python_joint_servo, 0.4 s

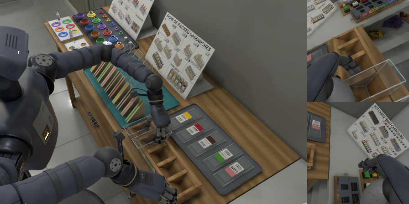R joints -15 131 24 121 96 -49 55, 492 -275 302, 0 0 -100, 100 0 0, 96, tips 15 -12 123, 21 106 124, 4 106 125, -13 107 122, -28 104 102. L joints 69 48 -74 100 99 -58 -11, 498 112 101, -24 -14 -96, -50 86 0, 65, tips 16 -7 125, 24 -86 126, 6 -87 126, -10 -42 58, -22 -41 53. Torso joints 700. Base. Camera 492 -704 1111, 1 71 -71, 100 -1 0
right.servo_j([-0.261, 2.283, 0.417, 2.105, 1.673, -0.847, 0.958])
right.gripper.move(0.096)
right.move_thumb(0.015, -0.012, 0.123)
right.move_index(0.021, 0.106, 0.124)
right.move_middle(0.004, 0.106, 0.125)
right.move_ring(-0.013, 0.107, 0.122)
right.move_little(-0.028, 0.104, 0.102)
left.servo_j([1.197, 0.846, -1.297, 1.748, 1.722, -1.016, -0.192])
left.gripper.move(0.065)
left.move_thumb(0.016, -0.007, 0.125)
left.move_index(0.024, -0.086, 0.126)
left.move_middle(0.006, -0.087, 0.126)
left.move_ring(-0.010, -0.042, 0.058)
left.move_little(-0.022, -0.041, 0.053)
torso.move(0.700)
base.move(0.000, 0.000, 0.000)

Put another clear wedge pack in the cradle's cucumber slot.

right.servo_j([-0.262, 2.284, 0.418, 2.105, 1.673, -0.847, 0.959])
left.servo_j([1.217, 1.037, -1.241, 1.877, 1.715, -1.054, -0.250])
left.gripper.move(0.073)
left.move_thumb(0.016, -0.003, 0.125)
left.move_index(0.024, -0.090, 0.126)
left.move_middle(0.006, -0.091, 0.126)
left.move_ring(-0.010, -0.040, 0.065)
left.move_little(-0.021, -0.038, 0.058)
